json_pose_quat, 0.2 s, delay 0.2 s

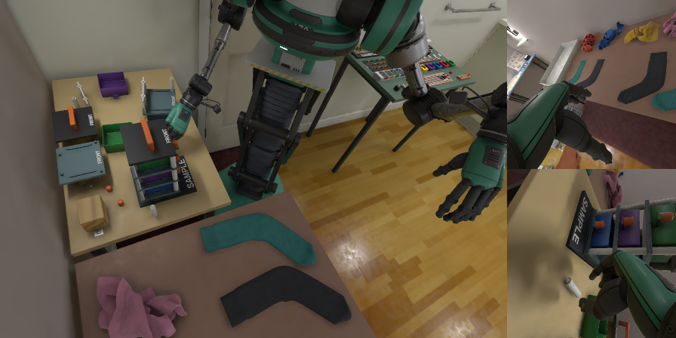R 270 -330 850, 22 -57 -79, 93 36 0, 22, tips 15 21 124, 15 73 125, 6 43 74, -10 40 66, -21 39 59. L 380 431 1175, 1 0 -100, -100 0 -1, 96, tips 15 12 123, 21 -106 124, 4 -106 126, -13 -107 122, -28 -104 102. Base. Camera 825 50 1599, -60 -5 -80, -32 93 18
{"right": {"position": [0.270, -0.330, 0.850], "rotation": [0.266, 0.537, 0.780, -0.183], "gripper": 0.022, "thumb": [0.015, 0.021, 0.124], "index": [0.015, 0.073, 0.125], "middle": [0.006, 0.043, 0.074], "ring": [-0.010, 0.040, 0.066], "little": [-0.021, 0.039, 0.059]}, "left": {"position": [0.380, 0.431, 1.175], "rotation": [0.003, -0.707, 0.707, -0.002], "gripper": 0.096, "thumb": [0.015, 0.012, 0.123], "index": [0.021, -0.106, 0.124], "middle": [0.004, -0.106, 0.126], "ring": [-0.013, -0.107, 0.122], "little": [-0.028, -0.104, 0.102]}, "base": [0.000, 0.000, 0.000]}

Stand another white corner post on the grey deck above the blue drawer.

{"right": {"position": [0.269, -0.330, 0.829], "rotation": [0.272, 0.532, 0.780, -0.185], "thumb": [0.016, 0.021, 0.124], "little": [-0.020, 0.039, 0.059]}, "left": {"position": [0.380, 0.430, 1.175], "rotation": [0.002, -0.707, 0.707, -0.001]}}
